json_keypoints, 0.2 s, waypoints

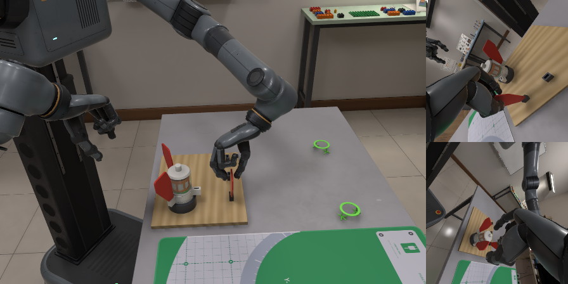R 394 -234 1022, 31 16 -94, -19 98 10, 35, tips 16 11 123, 27 81 125, 6 43 75, -13 40 67. L 580 -34 861, 12 -32 -94, 89 46 -4, 15, tips 17 -32 123, 25 -63 124, 6 -63 124, -13 -40 66. Camera 888 -680 1426, -40 73 -55, 89 46 -4
{"right": {"points": [357.0, -253.6, 1134.5, 399.4, -261.1, 1019.2, 389.1, -207.8, 1025.0], "thumb": [16.3, 11.3, 123.1], "index": [26.7, 81.4, 124.6], "middle": [5.6, 43.4, 74.7], "ring": [-13.1, 40.4, 66.6]}, "left": {"points": [566.0, 3.5, 974.4, 595.8, -26.3, 860.6, 564.9, -42.4, 862.1], "thumb": [17.1, -31.6, 122.7], "index": [25.0, -62.9, 124.2], "middle": [5.6, -63.0, 123.8], "ring": [-13.1, -40.4, 65.6]}}

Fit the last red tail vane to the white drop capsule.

{"right": {"points": [356.7, -253.7, 1134.6, 399.1, -261.0, 1019.3, 388.8, -207.8, 1025.0], "thumb": [16.4, 11.8, 123.0], "index": [26.5, 81.6, 124.6], "middle": [5.6, 43.5, 74.8], "ring": [-13.2, 40.6, 66.4]}, "left": {"points": [566.2, 4.1, 970.2, 594.5, -26.3, 856.6, 567.0, -40.7, 857.8], "thumb": [16.8, -32.7, 123.0], "index": [25.1, -60.4, 124.7], "middle": [5.6, -60.7, 124.3], "ring": [-13.1, -39.5, 66.6]}}
